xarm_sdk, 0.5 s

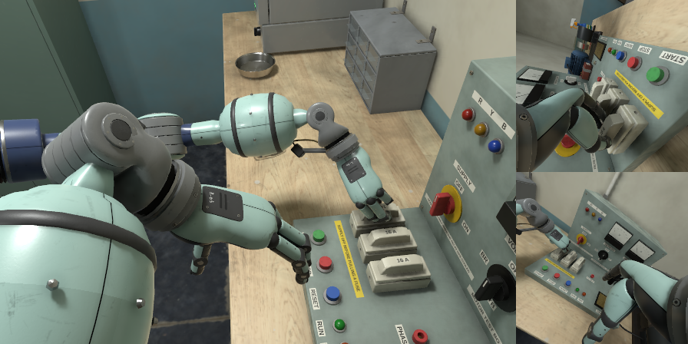R 531 -14 320, 0 0 -100, 100 0 0, 96, tips 15 -12 123, 21 106 124, 4 106 125, -13 107 122. L 794 211 116, 60 1 -80, -1 100 0, 21, tips 14 -25 125, 24 -61 126, 7 -61 125, -10 -43 56. Camera 547 -260 694, 2 73 -69, 100 -8 -6
right.set_servo_cartesian([531.5, -13.5, 320.2, -180.0, 0.1, 89.9])
right.set_gripper_position(850)
right.move_thumb(14.9, -12.0, 123.1)
right.move_index(21.1, 105.6, 124.2)
right.move_middle(3.9, 106.3, 125.3)
right.move_ring(-12.6, 106.7, 121.6)
left.set_servo_cartesian([793.8, 211.2, 115.6, 179.7, 37.1, -179.5])
left.set_gripper_position(183)
left.move_thumb(14.1, -25.3, 124.6)
left.move_index(24.1, -60.8, 125.6)
left.move_middle(6.6, -61.1, 125.0)
left.move_ring(-9.8, -43.2, 55.7)

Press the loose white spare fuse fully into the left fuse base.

right.set_servo_cartesian([531.2, -13.2, 320.4, -180.0, 0.1, 89.9])
left.set_servo_cartesian([776.4, 216.7, 171.9, 179.6, 37.1, -179.5])
left.set_gripper_position(290)
left.move_thumb(15.0, -19.9, 124.6)
left.move_index(24.2, -70.5, 125.6)
left.move_middle(6.6, -70.3, 125.0)
left.move_ring(-9.8, -40.6, 62.4)
